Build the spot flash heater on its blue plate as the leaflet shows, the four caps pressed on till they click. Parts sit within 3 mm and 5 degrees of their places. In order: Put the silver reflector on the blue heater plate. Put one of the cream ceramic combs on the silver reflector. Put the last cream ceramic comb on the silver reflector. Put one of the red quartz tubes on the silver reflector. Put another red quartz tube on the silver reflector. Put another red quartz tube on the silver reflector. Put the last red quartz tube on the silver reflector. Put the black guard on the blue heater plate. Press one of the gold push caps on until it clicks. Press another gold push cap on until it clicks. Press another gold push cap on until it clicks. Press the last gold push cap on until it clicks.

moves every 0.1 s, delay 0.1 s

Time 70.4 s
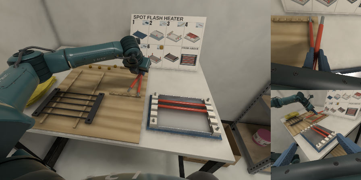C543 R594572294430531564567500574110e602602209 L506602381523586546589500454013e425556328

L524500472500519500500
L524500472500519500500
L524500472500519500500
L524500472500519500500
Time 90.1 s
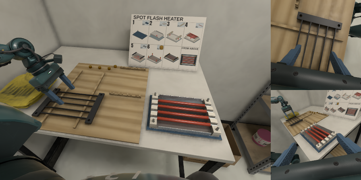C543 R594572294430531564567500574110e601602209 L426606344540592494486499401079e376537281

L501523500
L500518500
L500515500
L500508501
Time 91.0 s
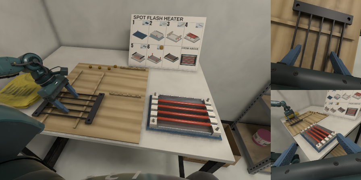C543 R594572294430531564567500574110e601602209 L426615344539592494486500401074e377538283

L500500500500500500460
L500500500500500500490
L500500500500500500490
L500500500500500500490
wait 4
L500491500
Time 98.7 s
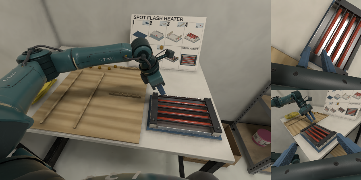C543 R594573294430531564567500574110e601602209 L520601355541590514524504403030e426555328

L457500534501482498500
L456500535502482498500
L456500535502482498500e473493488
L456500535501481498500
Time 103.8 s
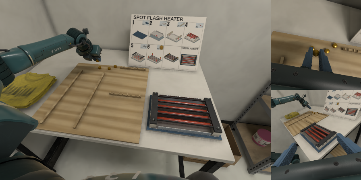C543 R594572294430531564567500574110e601602209 L447601413513582556597501477017e404552317

L551500474500516500500
L551500475499516500500e505500503
L550500475499515500500e508498506
L551499475500515500500
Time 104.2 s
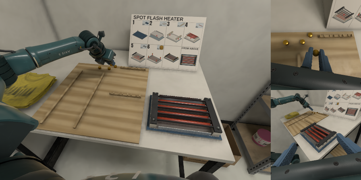C543 R594572294430531564567500574110e602602209 L469601403525582551590500456017e406552319

L551500475500515500500
L550500475500516500500
L550500474500516500500
L550500474500515500500
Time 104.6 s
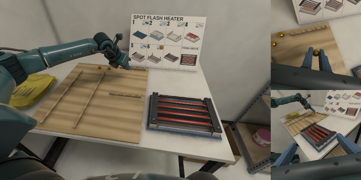C543 R594572294430531564567500574110e602602209 L490601392536582544577501436017e412554322

L550500474500515500500
L550500474500515500500
L550500474500515500500
L549500475500515500500
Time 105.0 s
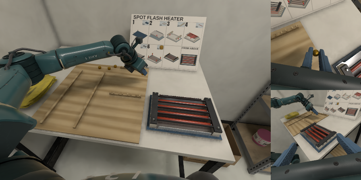C543 R594572294430531564567500574110e602602209 L512601381544582535561501421017e422556327

L549499475500516499500e529501509
L549499474500516499500e532499509
L549499474500515500500
L549500473500515500500
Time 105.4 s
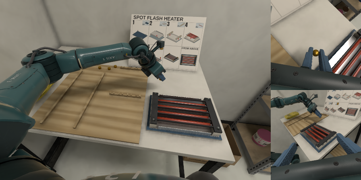C543 R594572294430531564567500574110e602602209 L533602371552582524542500409017e436557330

L549500474500515500500
L549500474500515500500
L549500474500515500500
L548500474500515500500
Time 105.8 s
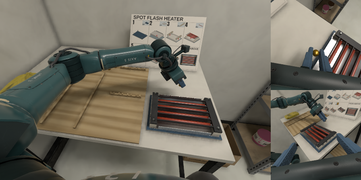C543 R594572294430531564567500574110e601602209 L554602360555583511520500402017e453558331

L548499474500515500500
L546500475500514500500
L541501477500512500500
L528506485501509500500
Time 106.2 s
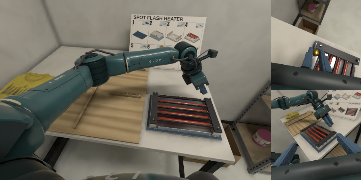C543 R594572294430531564567500574110e601602209 L573602350556583499499499400017e472558328

L514510493
L505509498500501499500
hold
hold
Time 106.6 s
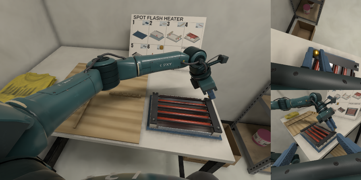C543 R594572294430531564567500574110e601602209 L577605348557582497495500400017e476560326

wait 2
L499502500
L499504501
L500506501
L500506500
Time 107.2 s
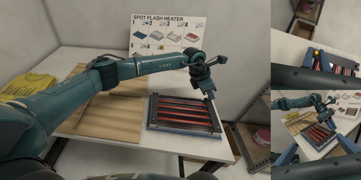C543 R594572294430531564567500574110e601602209 L577606348557582497496500400017e476560326

L500506500
L500505500
L500505500
L500505500
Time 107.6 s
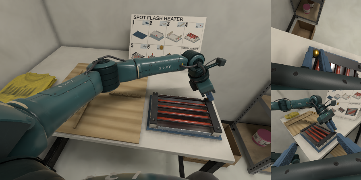C543 R594572294430531564567500574110e601602209 L577608348557582497495500400017e476561326

L500506500
L500505500
L500506500
L500507500
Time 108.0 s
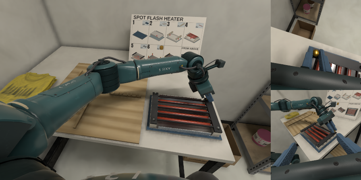C543 R594572294430531564567500574110e602602209 L577609348557582497496500400017e476562326

L500509500
L500510500
L500511500
L501501500500500500500
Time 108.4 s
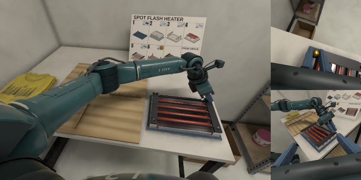C543 R594572294430531564567500574110e602602209 L577610349558582497496500400017e476562326

L500501500500500501500
hold
hold
L501501500
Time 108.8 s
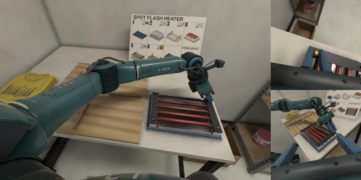C543 R594572294430531564567500574110e602602209 L577610348557582498496500400017e475562326

hold
hold
L500500500
L500499500
L501498500
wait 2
L501498500500500500510
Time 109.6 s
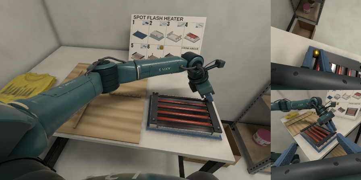C543 R594572294430531564567500574110e602602209 L577610348557582498496500400017e476562325

L500498500500500500509
hold
hold
L500497500
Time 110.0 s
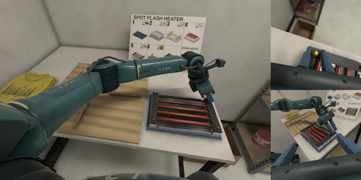C543 R594572294430531564567500574110e602602209 L577609348557582498496500400026e476562325

L500488500
L493481504500498500504
L478480512500493500500
L464485520500489500500
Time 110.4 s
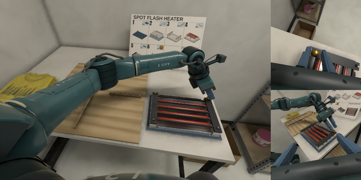C543 R594573294430531564567500574110e601602209 L573602350557582500500500400030e471559328

L456493526500487500500
L453498528499485500500
L451501528499484500500
L451501528500485500500
